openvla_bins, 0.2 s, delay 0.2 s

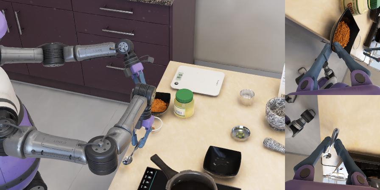R -16 179 1723, -11 88 46, 90 28 -33, 11. L 8 -16 1975, 40 92 3, 37 -14 -92, 6. Camera 1326, -4 -76 -65

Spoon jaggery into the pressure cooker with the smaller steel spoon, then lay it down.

125 118 134 133 103 116 13 128 128 128 128 128 128 0
